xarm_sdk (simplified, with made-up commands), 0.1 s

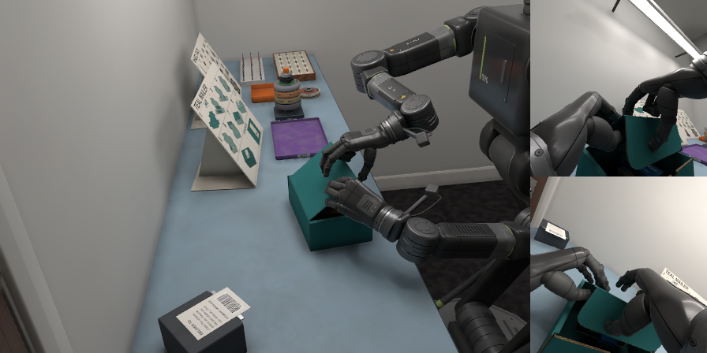R 462 137 1046, 45 4 -89, 89 2 45, 67, tips 14 6 125, 23 89 125, 6 88 126, -10 40 66, -22 39 60. L 477 174 1045, 35 -90 -25, -66 -5 -75, 1, tips 13 -34 123, 19 -50 125, 3 -50 124, -12 -52 119, -30 -51 110. Base. Camera 636 1141 1617, 1 -88 -48, -100 4 -8
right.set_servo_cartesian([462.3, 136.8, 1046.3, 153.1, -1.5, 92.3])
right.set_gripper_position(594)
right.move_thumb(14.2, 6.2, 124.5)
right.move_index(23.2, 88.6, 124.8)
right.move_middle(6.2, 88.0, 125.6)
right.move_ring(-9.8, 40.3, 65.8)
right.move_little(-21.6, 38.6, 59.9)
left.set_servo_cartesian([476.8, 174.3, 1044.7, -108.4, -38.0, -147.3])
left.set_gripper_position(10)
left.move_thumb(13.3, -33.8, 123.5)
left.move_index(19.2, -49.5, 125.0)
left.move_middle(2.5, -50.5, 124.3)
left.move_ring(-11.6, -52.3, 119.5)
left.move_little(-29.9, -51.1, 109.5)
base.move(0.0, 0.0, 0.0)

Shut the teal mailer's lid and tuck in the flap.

right.set_servo_cartesian([461.1, 135.4, 1029.8, 150.9, 0.0, 92.9])
right.set_gripper_position(454)
right.move_thumb(15.9, 10.4, 125.0)
right.move_index(23.2, 88.7, 124.8)
right.move_little(-21.4, 38.6, 60.0)
left.set_servo_cartesian([469.7, 174.4, 1029.9, -107.4, -36.8, -146.3])
left.set_gripper_position(0)
left.move_thumb(21.3, -71.8, 103.5)
left.move_index(19.6, -34.0, 117.4)
left.move_middle(5.4, -37.1, 116.9)
left.move_ring(-11.5, -50.7, 119.1)
left.move_little(-27.2, -47.2, 107.7)
base.move(0.0, 0.1, 0.0)
